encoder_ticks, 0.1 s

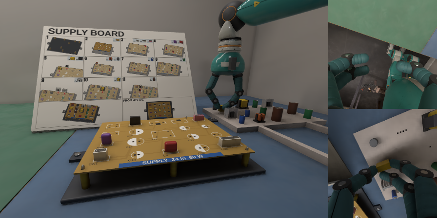R joints 110 71 -83 86 -82 82 -34, 581 -280 43, 0 0 -100, -29 -96 0, 10, tips 0 -17 145, 12 20 147, -12 1 144. L joints 85 131 -32 141 -49 88 -30, 272 326 202, 0 1 -100, 28 -96 -1, 43, tips 0 31 130, 12 -29 130, -12 -29 131. Torso joints 377. Base. Head -11 15. Camera 186 -18 148, 95 -19 -26, -19 -98 0
3298,2855,1107,3027,1117,2981,1659,10,0,-17,145,12,20,147,-12,1,144,3018,3536,1686,3648,1496,3050,1705,43,0,31,130,12,-29,130,-12,-29,131,377,0,0,2048,1920,2220

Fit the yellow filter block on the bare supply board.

3324,2861,1119,3051,1128,3011,1685,0,0,-9,143,12,8,143,-12,0,144,3018,3537,1684,3648,1496,3049,1704,43,0,31,130,12,-29,130,-12,-29,131,377,0,0,2048,1918,2221
